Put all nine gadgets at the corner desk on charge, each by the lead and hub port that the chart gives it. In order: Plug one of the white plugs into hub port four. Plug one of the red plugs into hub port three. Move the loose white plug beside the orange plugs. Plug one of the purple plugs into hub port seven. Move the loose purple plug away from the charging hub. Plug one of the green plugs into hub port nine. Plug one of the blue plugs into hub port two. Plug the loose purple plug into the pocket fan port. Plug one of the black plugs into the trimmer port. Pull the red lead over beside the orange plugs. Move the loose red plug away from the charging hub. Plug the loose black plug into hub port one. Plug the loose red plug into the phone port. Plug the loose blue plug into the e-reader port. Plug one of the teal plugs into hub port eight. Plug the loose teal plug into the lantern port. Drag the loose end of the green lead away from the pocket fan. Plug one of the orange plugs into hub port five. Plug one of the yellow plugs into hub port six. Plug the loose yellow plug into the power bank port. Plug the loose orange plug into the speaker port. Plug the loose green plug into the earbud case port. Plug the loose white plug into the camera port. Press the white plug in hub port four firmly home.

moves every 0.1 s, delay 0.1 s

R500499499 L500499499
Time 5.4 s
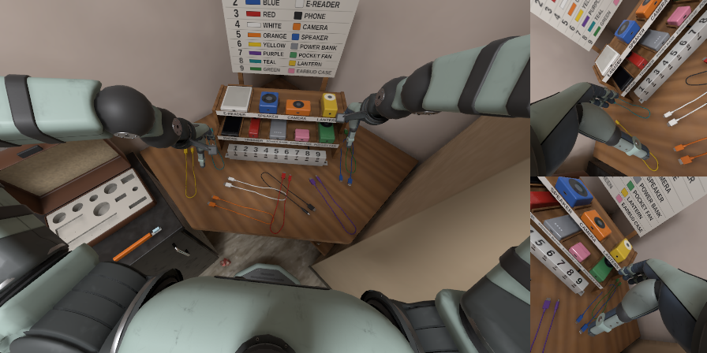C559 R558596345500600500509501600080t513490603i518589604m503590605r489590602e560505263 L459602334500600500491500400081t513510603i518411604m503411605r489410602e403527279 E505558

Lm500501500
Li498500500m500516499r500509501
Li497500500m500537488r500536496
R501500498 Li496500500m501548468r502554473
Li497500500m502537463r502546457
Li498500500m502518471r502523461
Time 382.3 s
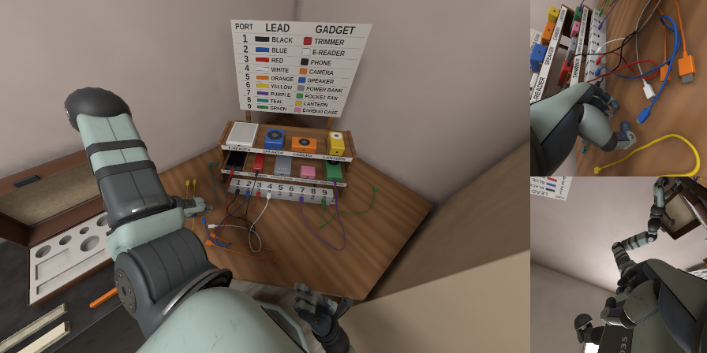C550 R528613264507401510413499548014t515521591i514558592m506536562r491534555e567642177 L439656335490597522409500457013t514479590i514442592m506464562r492466555e426546324 E540549

hold
hold
hold
L501509497500501499500
L502520495500502499500
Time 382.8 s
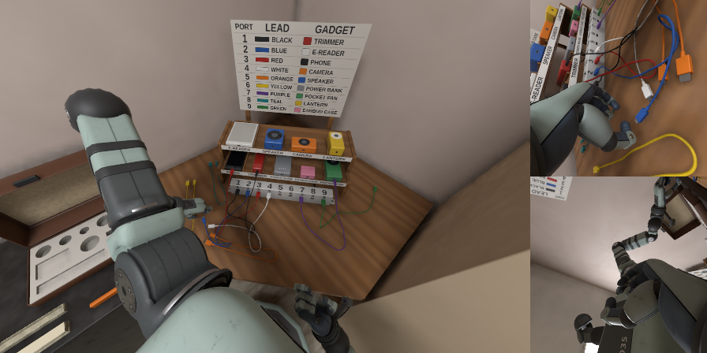C550 R528613264507401510413499548014t515521591i514558592m506536562r491534555e566642177 L438656335489597522410499457013t514479590i514442592m506464562r492466555e425546324 E540549

L502522496
L501518498
L500513499
L500509498t500499500i500502500
Lt501495500i501505500
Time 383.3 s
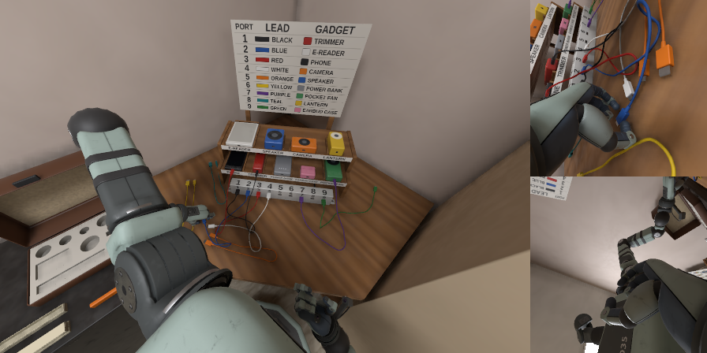C550 R528613264507401510413499548014t515521591i514558592m506536562r491534555e566642177 L439666334490597522409500459013t514479590i514442592m506464562r492466555e420555323 E540549

hold
L500500499i500505500
Lt500498500i500505500
hold
Lt500499500i501504500
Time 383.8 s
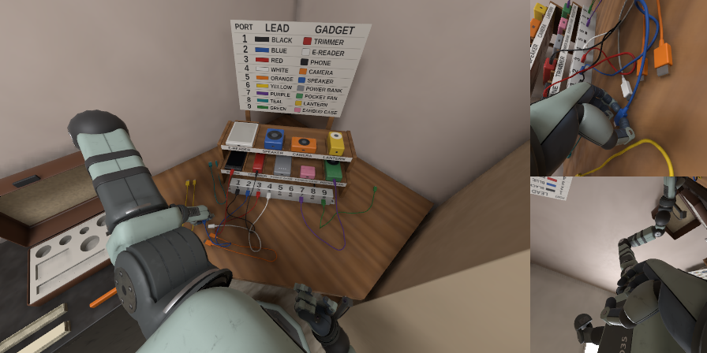C550 R528613264507401510413499548014t515521591i514558592m506536562r491534555e566642177 L439667334490597522409500459005t515474590i515449591m506464562r492466555e419556323 E540549

Li500501500
Lt500500499i500501499
Lt500498498i500503498m500500497r500500497
hold
Lt500497499i500504499
Lt500498500i500502500m500500497r500500498
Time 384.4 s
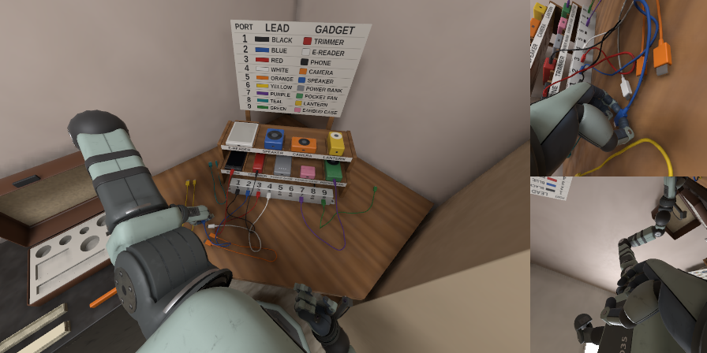C550 R528613264507401510413499548014t515521591i514558592m506536562r491534555e566642177 L439667334490597522409500459004t515473589i515451591m506464560r492466553e419556323 E540549

Lt500499500r500500498
Lr500499498
L500498499t500497499i500502499
L500494499t501495498i501505498m500500499r500499499
L500487499t501493497i501506497m500500498r500499498
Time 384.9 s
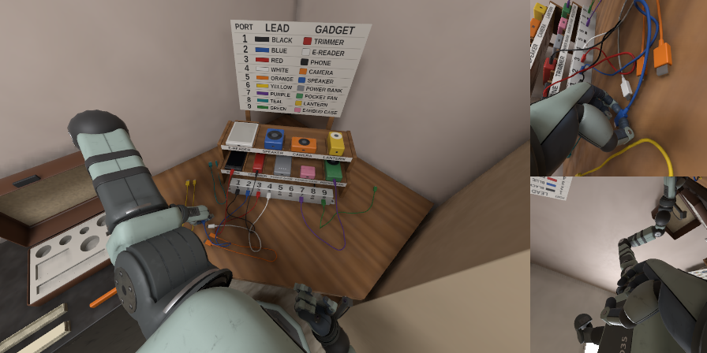C550 R528613264507401510413499548014t515521591i514558592m506536562r491534555e566643177 L439667334490597522409500459004t515474590i515451591m506464557r492465551e419556323 E540549

L500477499m500500497
L502470500501501500500i501507497r500500498
L509467503501504499500r500499498
L517466506500508499500m500499499
L526464511500511500500
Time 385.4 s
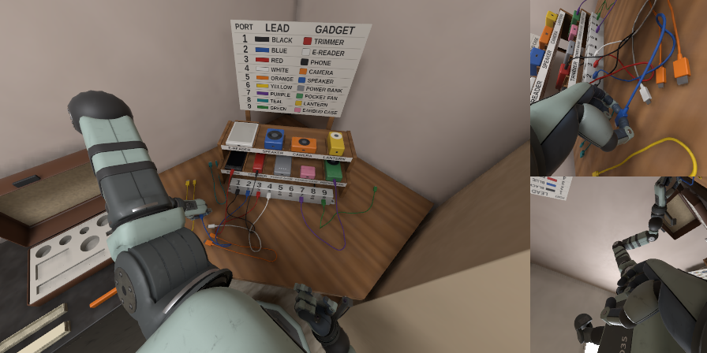C550 R528613264507401510413499548014t515521591i514558592m506536562r491534555e566642177 L440655335491597523408501461003t515473590i515451591m506463554r492464548e427546324 E540549

L533463516500512500500e538462493
L536464519500513500500
L535464522500513500500
L533464526500513500500
L530465528500513500500
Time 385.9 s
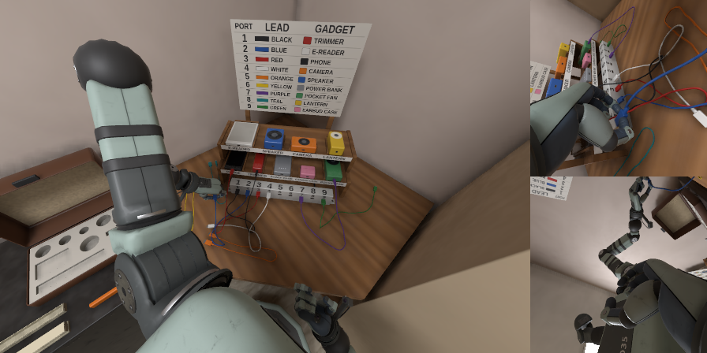C550 R528613264507401510413499548014t515521591i514558592m506536562r491534555e566642177 L457636344496597524402500482004t515473590i515452591m506463554r492464547e446527321 E540549

L527465531500513499500
L524465533501513499500
L521466537501513500500
L517469539500513500500t501492497i502508496m500500499
L513476536500509500500
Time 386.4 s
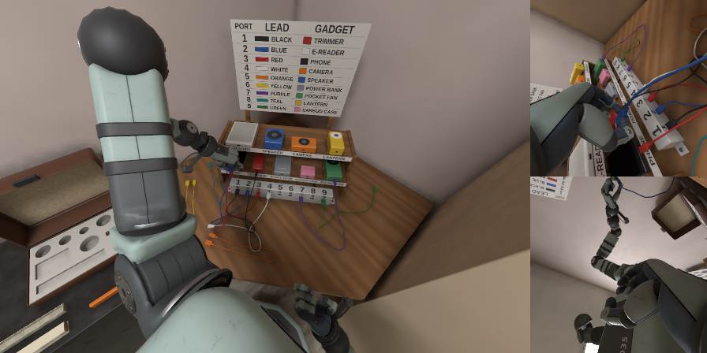C550 R528613264507401510413499548014t515521591i514558592m506536562r491534555e566642177 L472618362502597524400500506004t515473590i515452591m506463554r492464547e457520316 E540549

L508484529t501490496i502509495
L504491516t501489495i501511493
Lt501487494i501512492
Lt501492497i500508495
Lt501493498i498507496
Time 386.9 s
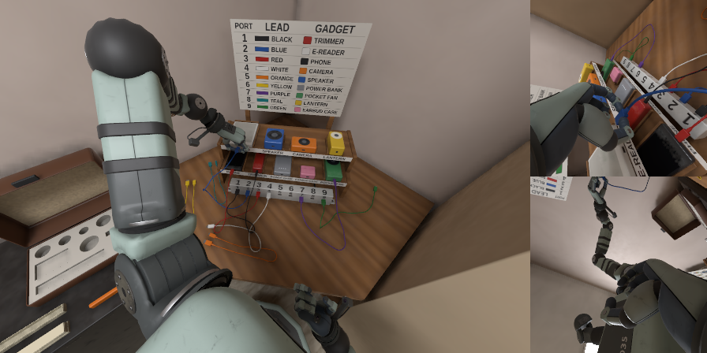C550 R528613264507401510413499548014t515521591i514558592m506536562r491534555e566642177 L476610374503597523401500514003t515473590i519452592m506463553r492464547e455523318 E540549

hold
Lt502493497
hold
hold
hold
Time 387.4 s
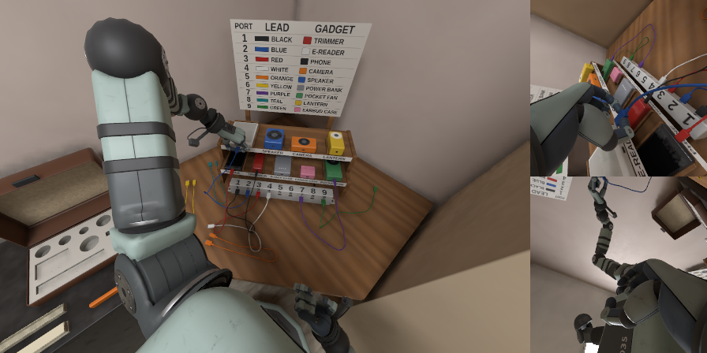C550 R528613264507401510413499548014t515521591i514558592m506536562r491534555e566642177 L476610374504597524401500514003t515473591i516452592m506463553r492464547e455523318 E540549

hold
hold
hold
hold
hold
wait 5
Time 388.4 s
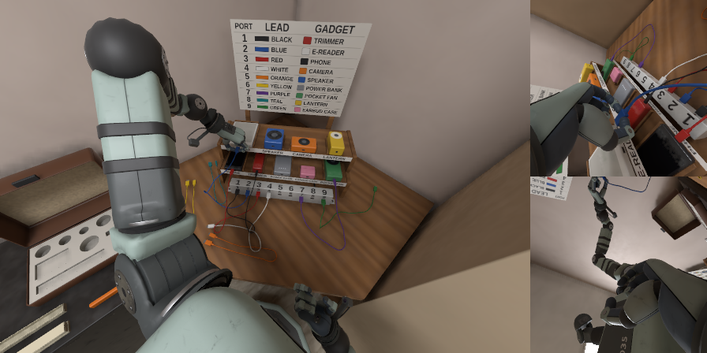C550 R528613264507401510413499548014t515521591i514558592m506536562r491534555e566642177 L476610374504597524401500514004t516473591i516452592m506463553r492464547e455523318 E540549

hold
L497507508498501499500t501491496i501508495
L494515517496501499500t501490495i501510494
L492520522495500499500t501489495
L493518521496500499500
L497511515t501488494i501511493
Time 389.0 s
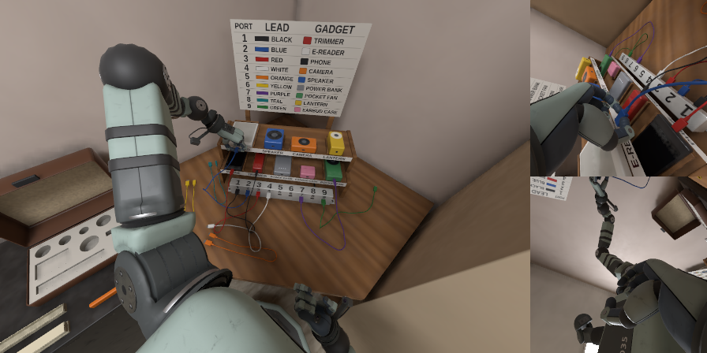C550 R528613264507401510413499548014t515521591i514558592m506536562r491534555e566642177 L474617381505598518401503514003t516473591i516452592m506463553r492464547e450531324 E540549

L500502508t501486492i502513491
L502498502t501489495i500510494
Li498511493
L500499499i500510493
Li502510494
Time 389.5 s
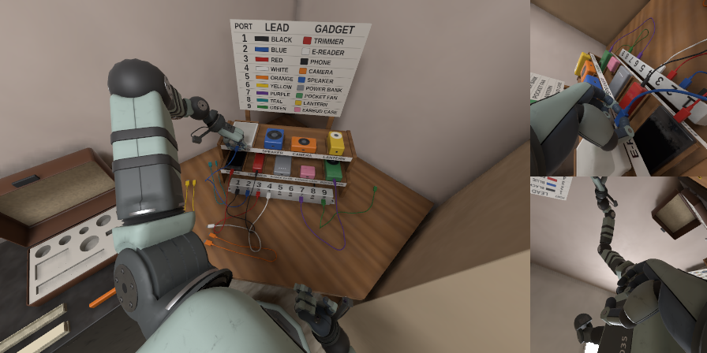C550 R528613264507401510413499548014t515521591i514558592m506536562r491534555e566642177 L473618385505598517401503514003t516473591i516452592m506463553r492464547e447536328 E540549

hold
Lt503489495i497510493
hold
Li502510494
hold
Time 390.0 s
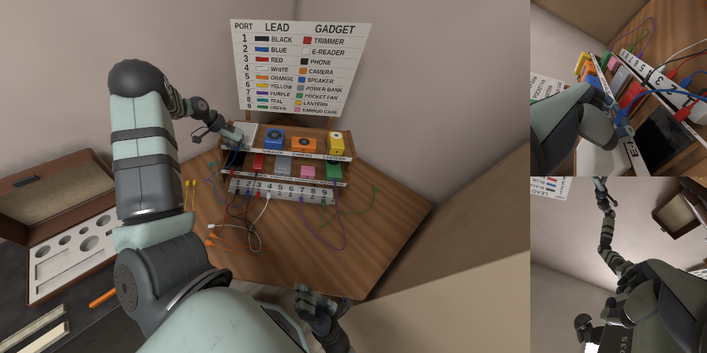C550 R528613264507401510413499548014t515521591i514558592m506536562r491534555e566642177 L473618385506598517401503514003t517473591i515452591m506463553r492464547e447536328 E540549

hold
hold
hold
hold
hold
hold
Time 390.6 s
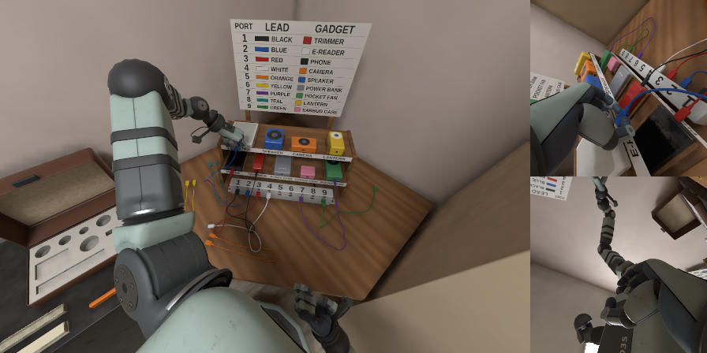C550 R528613264507401510413499548014t515521591i514558592m506536562r491534555e566642177 L473618385505598517401503514003t517473591i515452591m506463553r492464547e447536328 E540549

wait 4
Lt499489494
L500499498498503502500
L500499498494509506500
L500499499494511507500
L500499500496507504500
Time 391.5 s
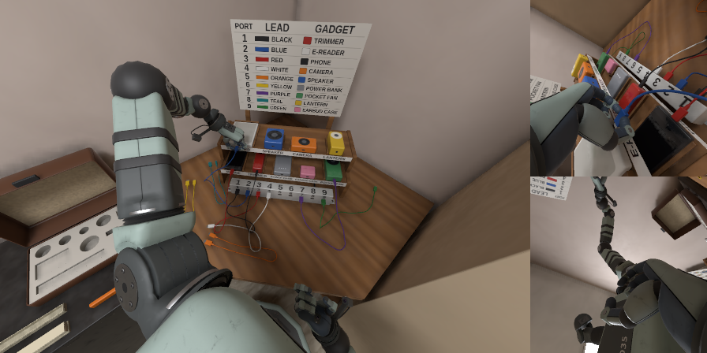C550 R528613264507401510413499548014t515521591i514558592m506536562r491534555e566642177 L473618385503599513402500520003t516473591i515452592m506463553r492464547e447538329 E540549

L501499499
hold
hold
hold
hold
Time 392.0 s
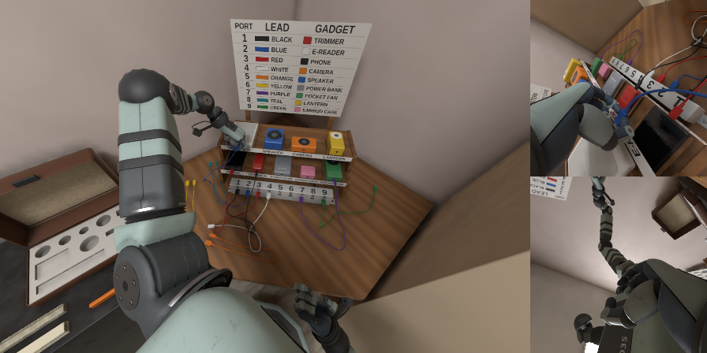C550 R528613264507401510413499548014t515521591i514558592m506536562r491534555e566642177 L473618385500600510403497526003t516473591i515452592m506463553r492464547e447541330 E540549

hold
hold
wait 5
L500499498502498499500
L501500499504497499500
L501499499504497499500
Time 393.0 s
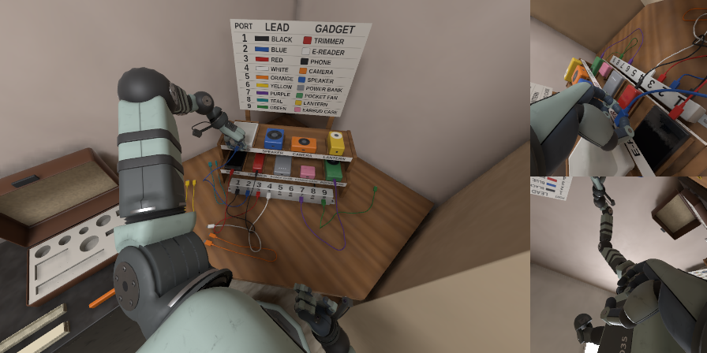C550 R528613264507401510413499548014t515521591i514558592m506536562r491534555e566642177 L473619385501599511403498524003t516473591i515452592m506463553r492464547e447540330 E540549

L501499499503497499500
L500499499502498499500
hold
hold
hold
hold
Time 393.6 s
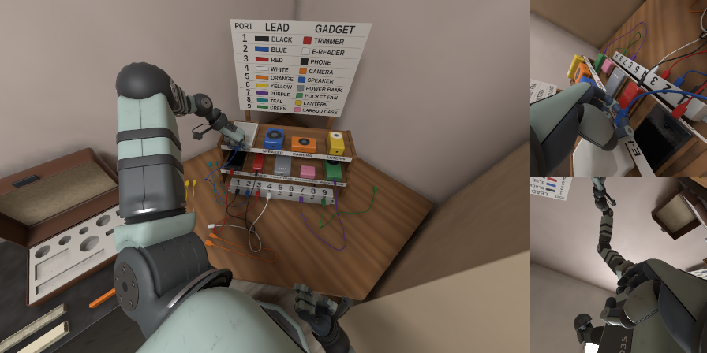C550 R528613264507401510413499548014t515521591i514558592m506536562r491534555e566642177 L474619385501599515402498521003t515473591i515452592m506463553r492464547e449538329 E540549

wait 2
L500499499
L500499500
L500499500
L500499501
L501499501499500500500
L501499501
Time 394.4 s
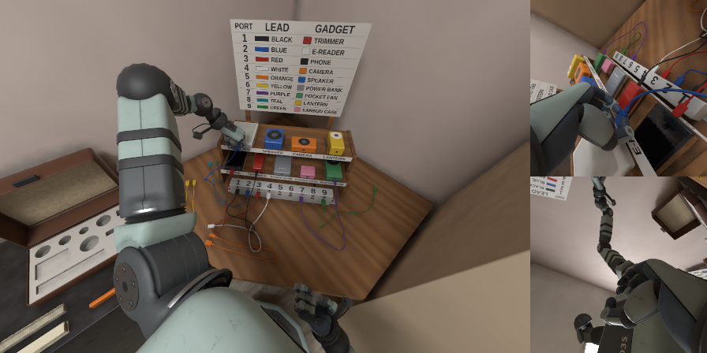C550 R528613264507401510413499548014t515521591i514558592m506536562r491534555e566642177 L474619386501599515402498521003t516473591i515452592m506463553r492464547e448539330 E540549

L500499502499500500500t501487493i503512492
Lt501485492i503514490
Lt501483490i504516488
Lt501480488i504518486
Lt501478487i505519485
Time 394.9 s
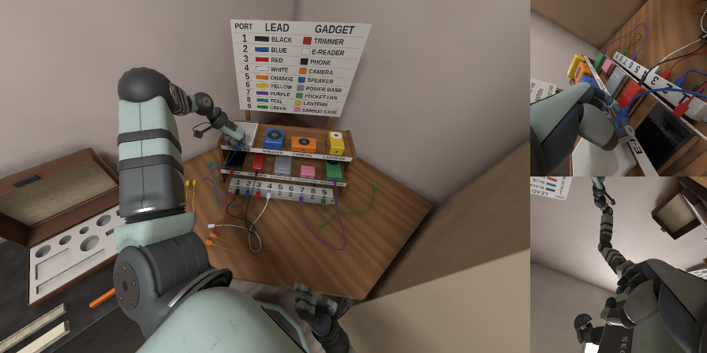C550 R528613264507401510413499548014t515521591i514558592m506536562r491534555e566642177 L474619387501599513402498521003t516473591i515452591m506463553r492464547e447540330 E540549

Lt501477486i505520484
hold
Lt501478485
hold
hold
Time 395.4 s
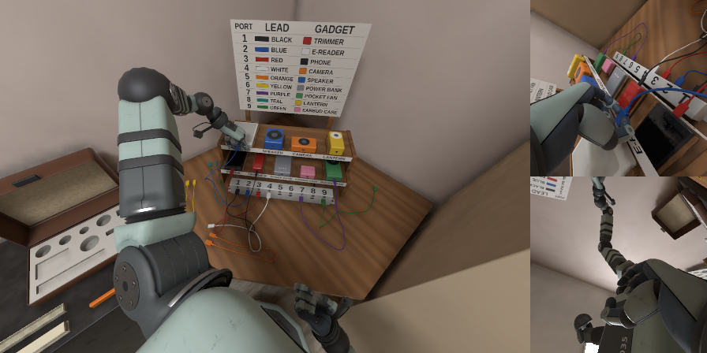C550 R528613264507401510413499548014t515521591i514558592m506536562r491534555e566642177 L474619387501599513402499521003t517473591i515452591m506463553r492464547e447540330 E540549

hold
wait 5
L500499499
hold
L501499498
L501499499
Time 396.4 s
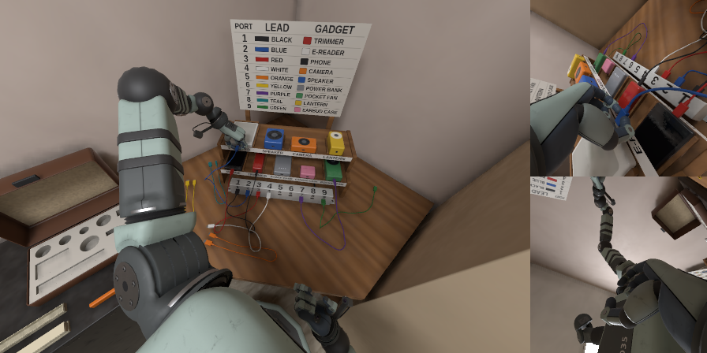C550 R528613264507401510413499548014t515521591i514558592m506536562r491534555e566642177 L474619386501599513402498521003t517472591i515452591m506463553r492464547e448540330 E540549

hold
L501499501t500480486i505519485
Lt500478485i505520484
L500499502500502500500t500478484
hold
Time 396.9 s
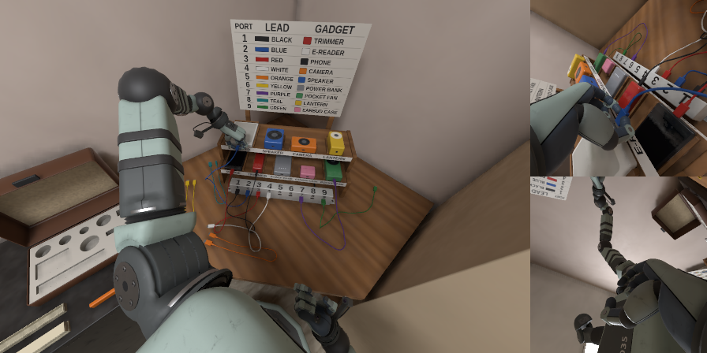C550 R528613264507401510413499548014t515521591i514558592m506536562r491534555e566642177 L474619387501599513402498521003t517473591i515452591m506463553r492464547e448540330 E540549

L500500503500502500500
hold
hold
hold
hold
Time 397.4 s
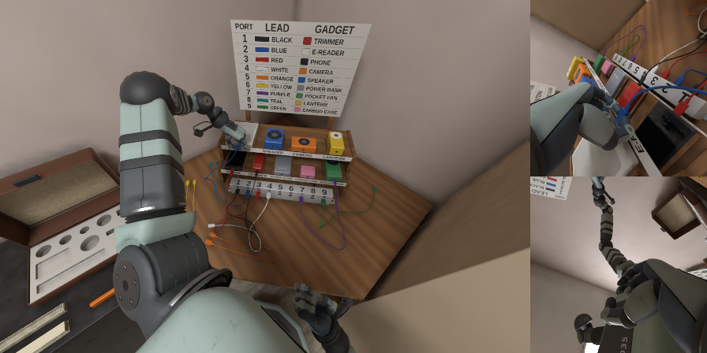C550 R528613264507401510412499548014t515521591i514558592m506536562r491534555e566643178 L474619388502599513403499524003t517472591i515452592m506463553r492464547e447542332 E540549

hold
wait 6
L501499502501500500500
L501500503502500500500
hold
L501500504502499499500
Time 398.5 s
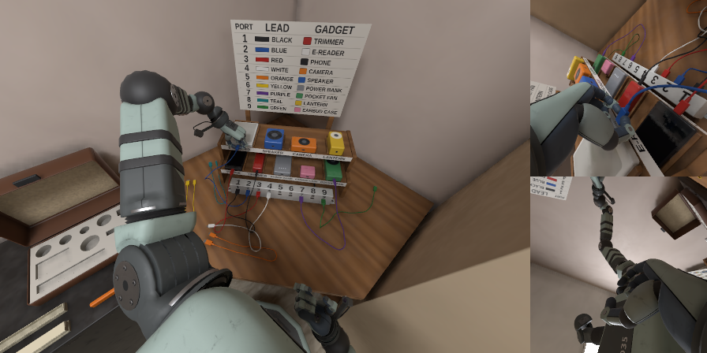C550 R528613264507401510413499548014t515521591i514558592m506536562r491534555e566643178 L474619388502599514403498524003t517472591i515452592m506463553r492464547e447542332 E540549

L500500504502499499500
L500500504502500500500
L500500505502500500500
L500500505502500500500
L500500505
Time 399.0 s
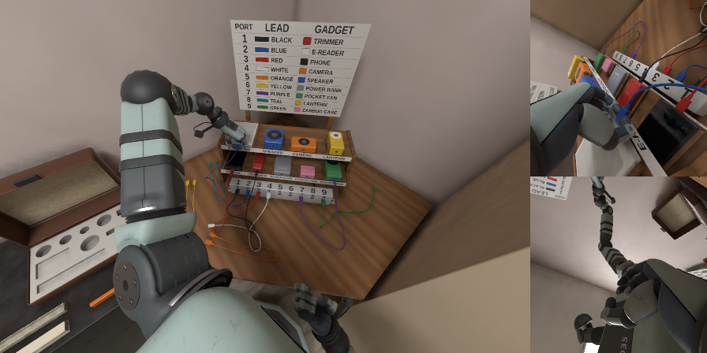C550 R528613264507401510413499548014t515521591i514558592m506536562r491534555e566643178 L474619389502598517403498524003t518472591i515451592m506463553r492464547e448542332 E540549

L500500504501500500500t498478485i505521483
L500500504
hold
hold
hold
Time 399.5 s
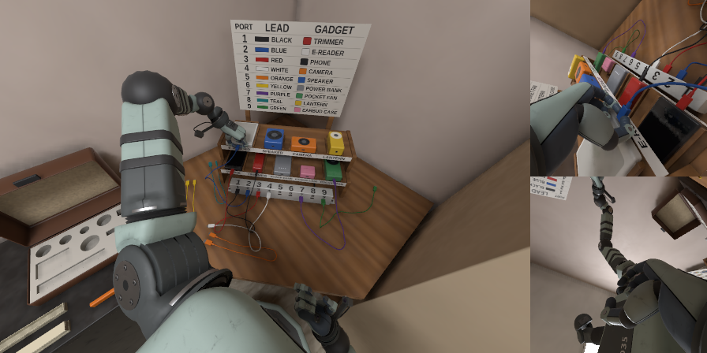C550 R528613264507401510413499548014t515521591i514558592m506536562r491534555e566643178 L474619390502598518403498524003t517472591i516451592m506463553r492464547e448542332 E540549

hold
hold
hold
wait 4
L500500503501498500500t499477483i505522482
L500500504502496499500i505522481
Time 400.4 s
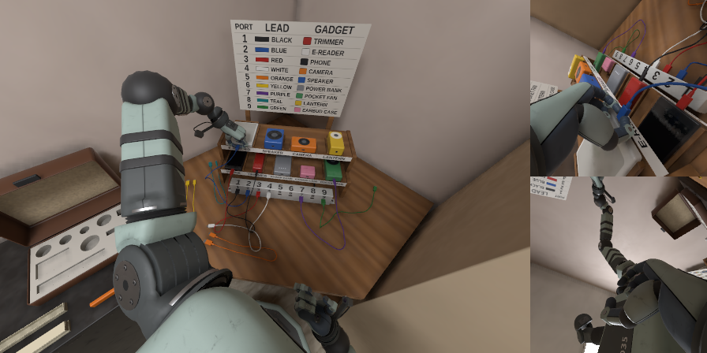C550 R528613264507401510413499548014t515521591i514558592m506536562r491534555e566643178 L474619390502598518403498524003t517472591i516451592m506463553r492464547e448542332 E540549

L500499504503500499500
L500499503503503500500
L500500503501501500500
L500499503499497500500
L500499504500498500500
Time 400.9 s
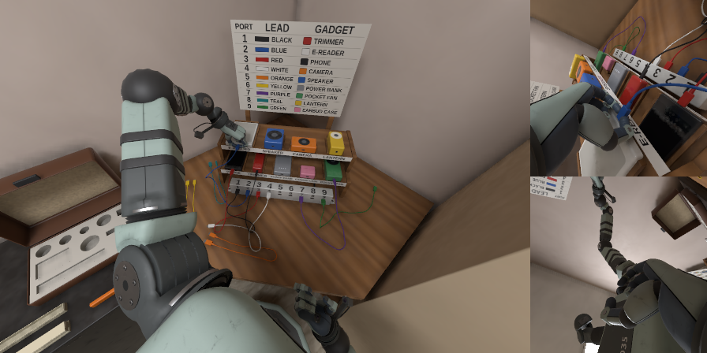C550 R528613264507401510413499548014t515521591i514558592m506536562r491534555e566643178 L474619390503598521403498523003t516472591i516451592m506463553r492464547e448541331 E540549

L500500504501500500500
L500500504502501500500
L500499504501501500500
hold
hold
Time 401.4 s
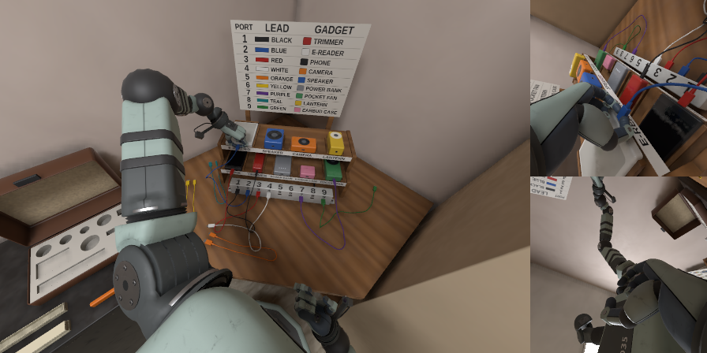C550 R528613265507401510413499548014t515521591i514558592m506536562r491534555e566643178 L474619391503598521403498523003t516472591i516451592m506463553r492464547e448541332 E540549

L500499503
Lt500482488i504518487
Lt499493496i501507496
Lt500501500i500500501
Li500499500
L500500502t499501500
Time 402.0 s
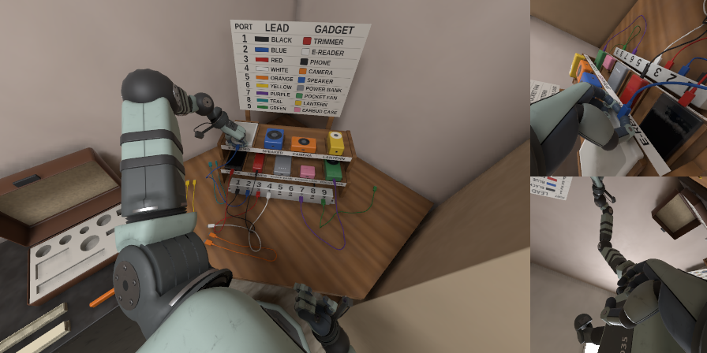C550 R528613264507401510413499548014t515521591i514558592m506536562r491534555e566643178 L474619391503598521403498523004t518473591i516451592m506463553r492464547e448541331 E540549

Lt498502500i500499499
Lt498504500i500497500
Lt497506500i500495500m500501503r500501502
Lt495505500i499496500m500501506r500501504
Lt494504500m500501507r500501504
L498499500t493505501i499498500r500501505
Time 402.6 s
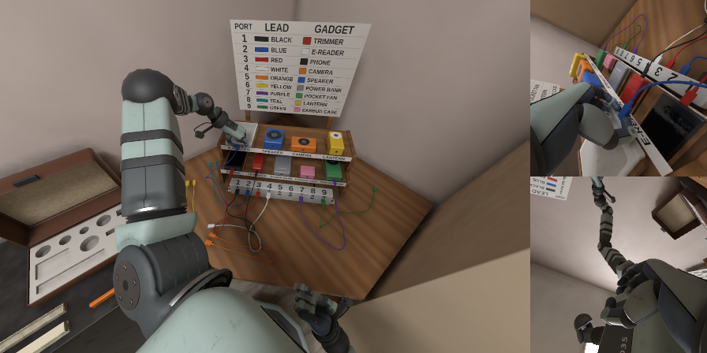C550 R528613264507401510413499548014t515521591i514558592m506536562r491534555e566643177 L474619391502598521403498523009t518476590i515446592m506464556r492465550e448541331 E540549

L498494498t493505501m499500504r500501504
L498487496500500499500t493505501r500501504
L499477490t494504500
L497470482499500499500t498504500i500497500
L494477470495497500500t502500500m500500501
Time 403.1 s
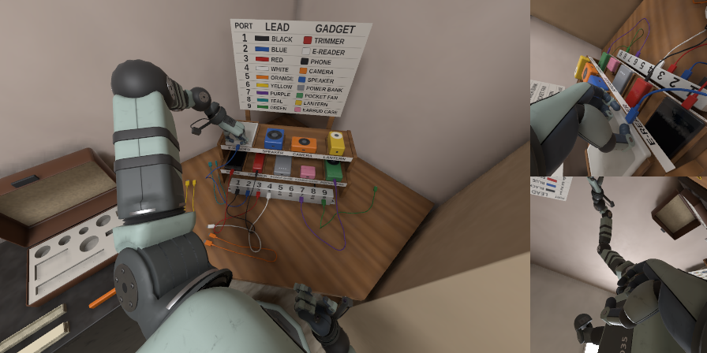C550 R528613264507401510413499548014t515521591i514558592m506536562r491534555e566642176 L474612387503598521403498522015t510481591i514444592m505464561r492466555e448537328 E540549

L488491461491494501500t504499500
L475505459488491502500t503498500
L463515464487489501500
L454523482490489500500
L450528501495489500500
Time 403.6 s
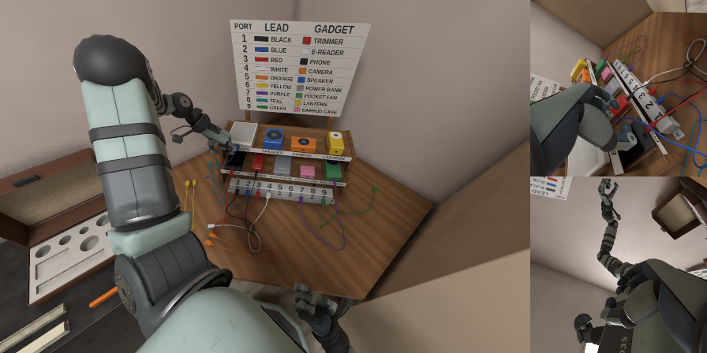C550 R528613264507401510412499548014t515521591i514558592m506536562r491534555e566642177 L461613370500600504400500508015t514480591i514441592m505464562r492466555e446527321 E540549

L451531519501489500500
L456531530506489501500
L463531537512489502500
L469531541517489502500
L476533543522489503500
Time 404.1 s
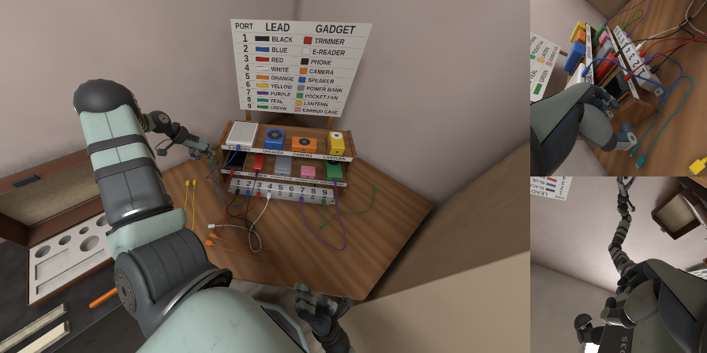C550 R528613264507401510413499548014t515521591i514558592m506536562r491534555e566642177 L438629384498599513401500488015t514480591i514441592m505464562r492466555e431543325 E540549

L482536543526489505500
L489539541528490507500
L495539537526491508500
L499535532518494506500
L500528525
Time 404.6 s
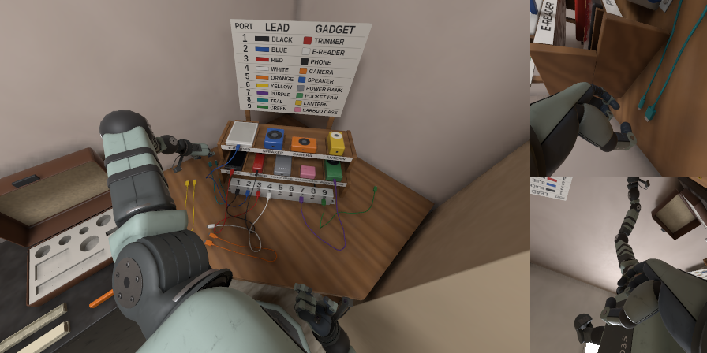C550 R528613264507401510413499548014t515521591i514558592m506536562r491534555e566642177 L430649406484584552404500471015t514480591i514441592m505464562r492466555e427560330 E540549

L500515514
L500504504501500500500
hold
hold
hold
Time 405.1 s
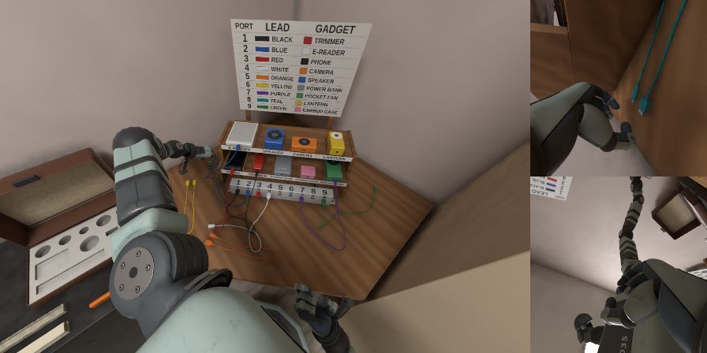C550 R528613264507401510413499548014t515521591i514558592m506536562r491534555e566642177 L429655412483582555405500470015t514480591i514441592m505464562r492466555e426571331 E540549

hold
L503509494500501500500
L506518490500502500500
L505520491
L502515496
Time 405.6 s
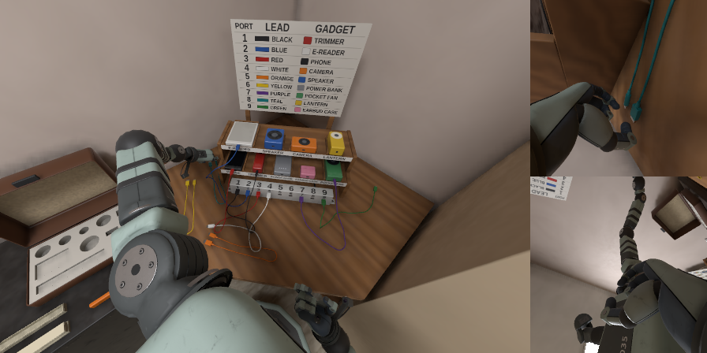C550 R528613264507401510413499548014t515521591i514558592m506536562r491534555e566642177 L431660410484582555404500471015t514480591i514441592m505464562r492466555e426573331 E540549

L500509498
L499505498
L496501497
L493499496
L493499496
